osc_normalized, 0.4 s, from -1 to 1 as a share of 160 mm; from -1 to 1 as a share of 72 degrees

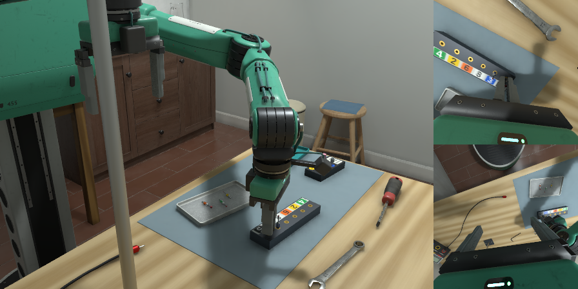R 577 -30 318, 0 0 -100, 0 100 0, 110. L 714 176 40, 0 0 -100, 40 -92 0, 6. Camera 1142 -358 519, -67 62 -41, 68 73 -1

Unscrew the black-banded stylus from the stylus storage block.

[0.000, 0.001, 0.000, 0.000, 0.000, 0.000, -1.00, -0.002, 0.001, 0.000, 0.001, -0.001, 0.661, 0.91]
